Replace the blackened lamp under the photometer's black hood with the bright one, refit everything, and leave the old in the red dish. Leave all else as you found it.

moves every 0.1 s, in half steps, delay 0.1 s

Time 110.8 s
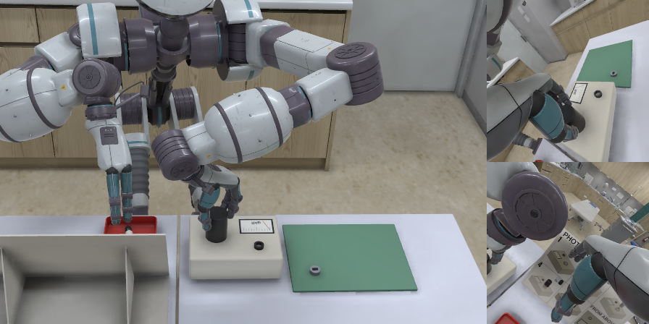C535 R446736552500600501524501403119t521486652i530630654m506630655e334728584 L499767573501600500433501426048t521479653i530411655m505411655e573683602

L500500500499470502500t501504500i500494500m500494500
L500500500499450502500t501505500i500492500m500492500e518504510
L501502503500424500500t500503500m500494500
L501500503500404500500t499499500i500498500e545510528
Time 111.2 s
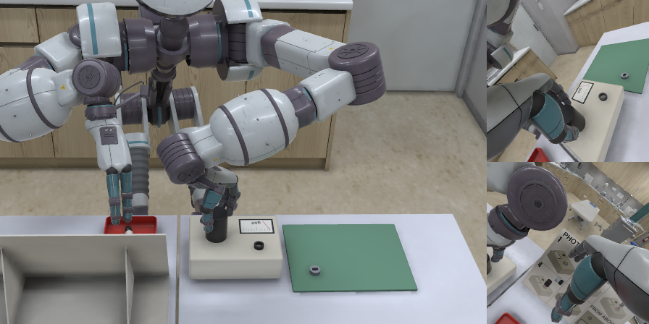C535 R446736552500600501524501403119t521486652i530630654m506630655e334728584 L499767573500600500451500413056t522482653i530405655m506406655e575683603

L501500503501394503500e562508542
L501498503501390503500e571502553
L501498503501390503500
L499498502499392502500t500499500e578498570
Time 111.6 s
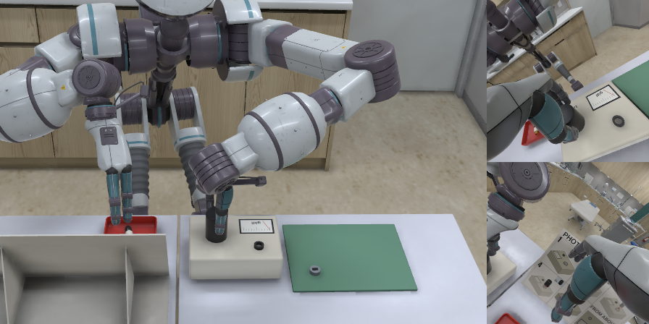C535 R446736552500600501524501403119t521486652i530630654m506630655e334728584 L499767574501600500521500402058t521482653i530403655m506403655e586685610

L499500502499392504500e577492579
L499498502499392504500e575484586
L499498502499390504500e569474591
L499500504499392504500e553458587
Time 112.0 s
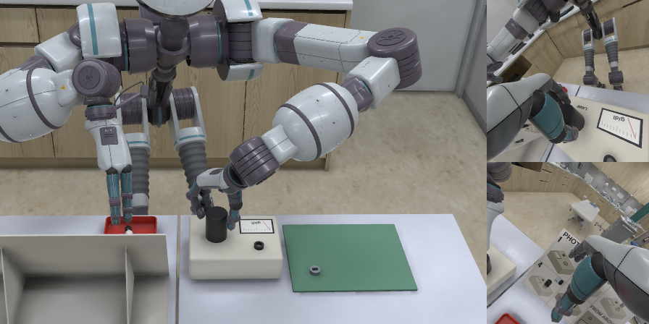C535 R446736552500600501525501403119t521486652i530630654m506630655e334728585 L499767574502600500588498453057t521481653i530403655m506403655e603681629

L497498501499402504500
L496498501499414504500e511424561
L496496501497426503500
L497498501497446503500
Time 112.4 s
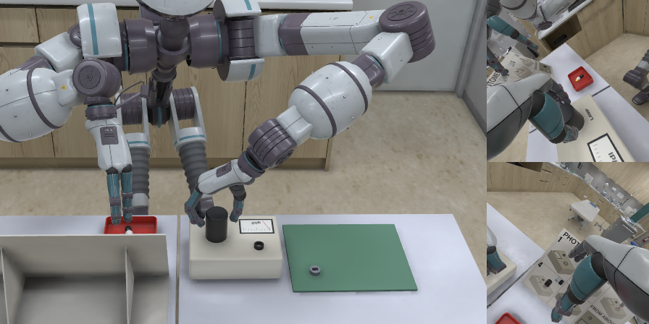C535 R446736552500600501524501403119t521486652i530630654m506630655e334728585 L499767574501600502599498513057t521481653i530403655m506403655e606670639

L497498501497462501500
L501500498497468501500
L500500500498468499500e458430507
L499500502500468500500e472454508
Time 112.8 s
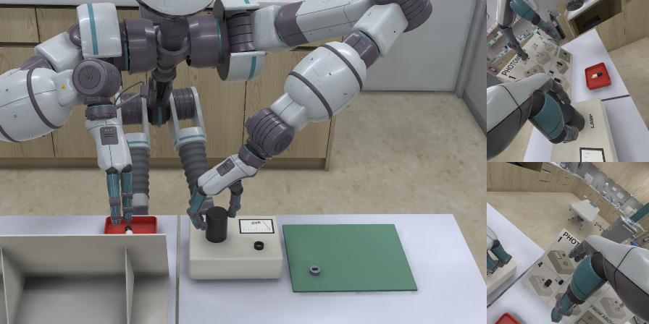C535 R446736552500600501524501403119t521486652i530630654m506630655e334728584 L498767574500600501590500544057t521481653i530403655m506403655e600654643

L499500502500470500500e489480507
L500500500500470500500e499494504
L500500500500468500500e508508503
L498500499500464500500e525530502
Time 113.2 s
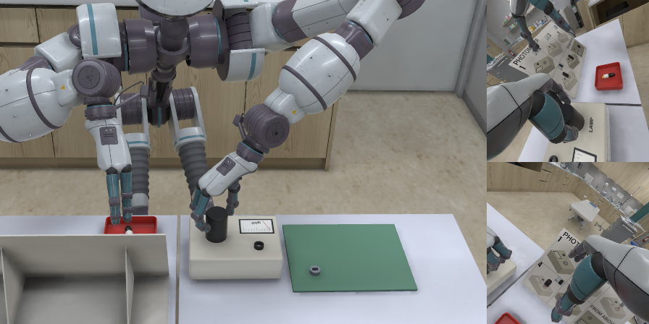C535 R446736552500600501524501403119t521486652i530630654m506630655e334728584 L498767574500600501577499563057t521481653i530403655m506403655e597649644

L498500499498464499500e538556500
L501498498498464499500e540566499
L500500500500464500500e532568492
L500502500500454500500e528572484
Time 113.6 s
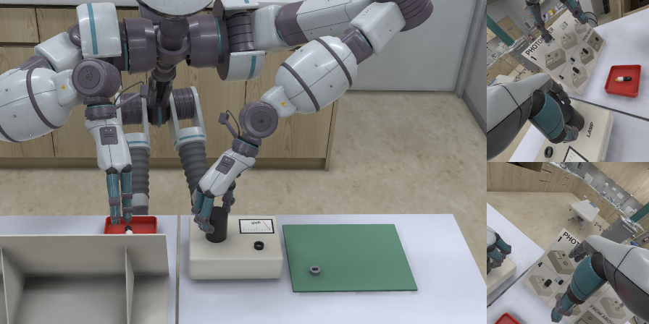C535 R446736552500600501524501403119t521486652i530630654m506630655e334728585 L498767574500600500559500581057t521481653i530403655m506403655e603658644

L499502497501434498500e521590463
L501500498499418497500e494568443
L501500498499406497500
L499500497499400497500e421486408
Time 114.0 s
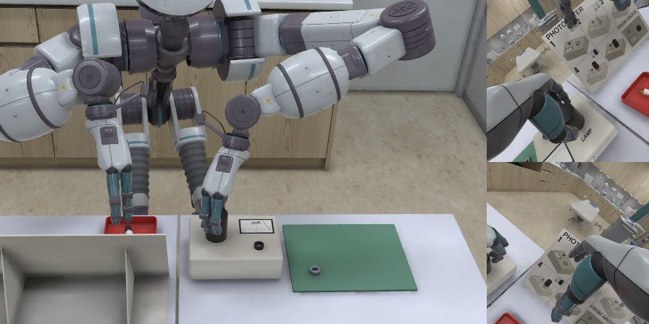C535 R446736552500600501524501403119t521486652i530630654m506630655e334728584 L498767574500600501517499598057t521481653i530403655m506403655e607673638

L497502497501396496500
L499502497501398496500e398476407
L498502499501432496500
L500500500500472494500
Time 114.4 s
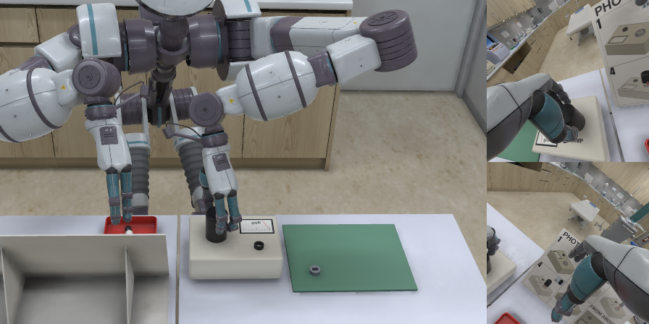C535 R446736552500600501524501403119t521486652i530630654m506630655e334728584 L498767573498600500447499585057t521481653i530403655m506403655e591671620

L501500503
hold
hold
hold
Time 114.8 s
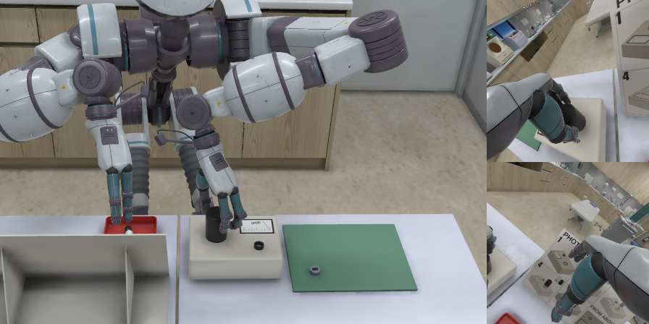C535 R446736552500600501525501403119t521486652i530630654m506630655e334728584 L498766573500600500437501578057t521481653i530403655m506403655e586670616

Lt500497500i500505500m500503500
Lt500495500i500507500m500505500
Lt500495500m500505500
Lt500495500i500507500m500505500
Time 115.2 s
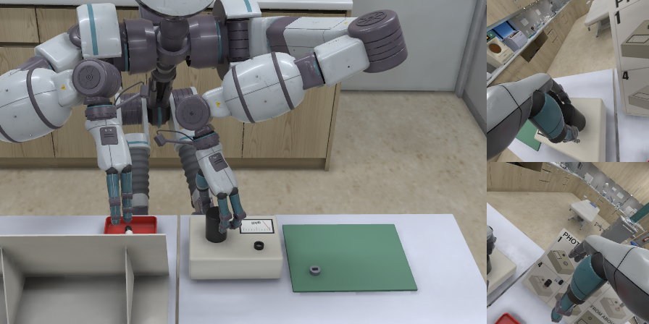C535 R446736552500600501524501403119t521486652i530630654m506630655e334728584 L498767573501600500437501578050t522478654i530408655m506406655e586670616

Lt500501500i500502499m500505500
Lm500505500
Lm500505500
Lt500493499i500507499m500501499
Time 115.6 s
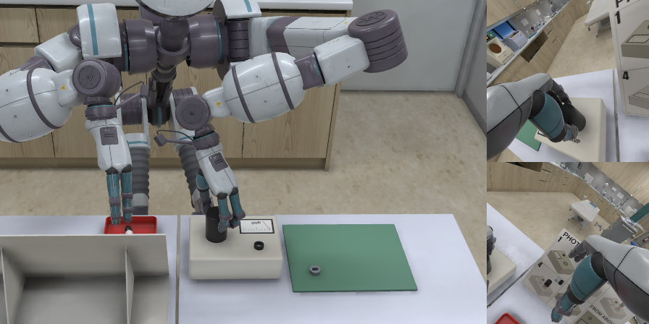C535 R446736552500600501524501403119t521486652i530630654m506630655e334728584 L498767573501600500437501578048t522478654i530409655m506411655e586670616

Lt501486498i499511499m500503499
Lt501480496i499515497m500505498
L499500502500520500500
L499500502501562503500i500515497m501506498e559510551
L499500504501594503500
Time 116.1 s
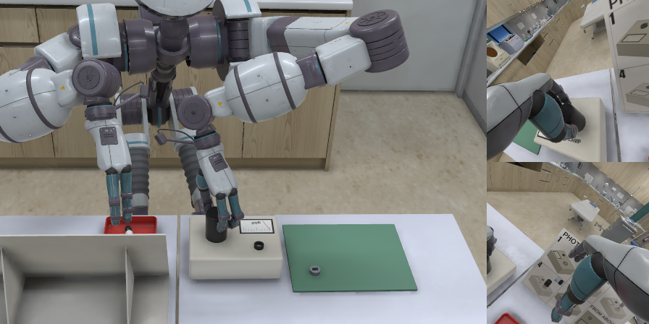C535 R445736552500600501524501403119t521486652i530630654m506630655e334728584 L498767573501600500453500588044t520476653i530411655m505412654e591670620

L500500506501606503500e599522596
L498500506501602503500
L498500506499594504500e569522584
L500500506501586504500
